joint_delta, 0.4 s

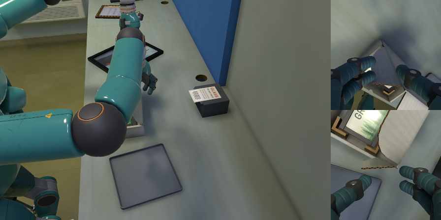R joints 110 52 -76 98 97 -74 46, 518 -31 220, 12 25 -96, 90 38 21, 38, tips 0 -29 145, 12 27 147, -12 27 147. L joints 96 67 -64 80 -76 89 -20, 569 248 214, -2 -23 -97, 58 -80 18, 28, tips 0 23 146, 12 -22 147, -12 -22 147. Torso joints 433. Base. Camera 360 -697 787, 25 68 -69, 94 -35 -1

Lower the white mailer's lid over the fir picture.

R477486494515464534517501t500500500i500500500m500500500 L467511503551496457523500t500500500i500500500m500499500 B500500500
